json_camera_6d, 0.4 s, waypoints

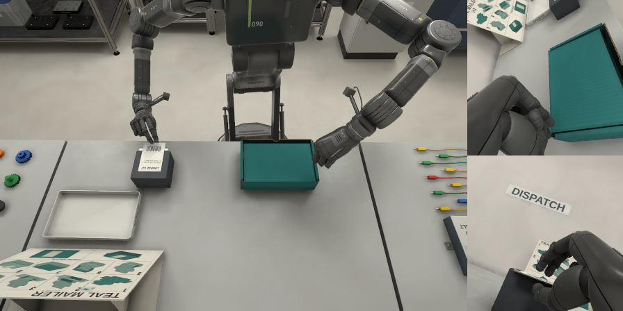R -279 -54 983, 39 91 -11, -3 -11 -99, 17, tips 15 32 124, 23 64 125, 6 64 125, -10 40 66, -21 39 59. L 266 8 844, 2 51 86, 94 -30 16, 0, tips 21 -45 81, 17 -48 125, 6 -43 75, -10 -40 66, -22 -39 60. Base. Camera 1740, -2 -51 -86
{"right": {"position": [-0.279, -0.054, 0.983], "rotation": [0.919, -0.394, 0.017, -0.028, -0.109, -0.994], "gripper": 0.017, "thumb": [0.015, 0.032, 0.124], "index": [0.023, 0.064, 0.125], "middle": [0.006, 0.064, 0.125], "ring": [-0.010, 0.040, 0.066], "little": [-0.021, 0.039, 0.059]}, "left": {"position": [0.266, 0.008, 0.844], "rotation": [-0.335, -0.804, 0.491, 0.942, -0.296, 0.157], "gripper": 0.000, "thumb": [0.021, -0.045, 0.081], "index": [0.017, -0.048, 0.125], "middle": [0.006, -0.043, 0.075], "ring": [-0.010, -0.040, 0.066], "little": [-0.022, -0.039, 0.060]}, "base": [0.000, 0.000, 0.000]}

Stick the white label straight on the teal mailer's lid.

{"right": {"position": [-0.280, -0.042, 0.976], "rotation": [0.920, -0.391, 0.019, -0.021, -0.099, -0.995], "gripper": 0.021, "thumb": [0.015, 0.029, 0.124], "index": [0.024, 0.065, 0.125], "middle": [0.006, 0.064, 0.125], "ring": [-0.010, 0.040, 0.066], "little": [-0.021, 0.039, 0.060]}, "left": {"position": [0.266, 0.008, 0.844], "rotation": [-0.335, -0.804, 0.491, 0.942, -0.296, 0.158], "gripper": 0.000, "thumb": [0.021, -0.045, 0.081], "index": [0.017, -0.048, 0.125], "middle": [0.006, -0.043, 0.075], "ring": [-0.010, -0.040, 0.066], "little": [-0.022, -0.039, 0.060]}, "base": [0.000, 0.000, 0.000]}
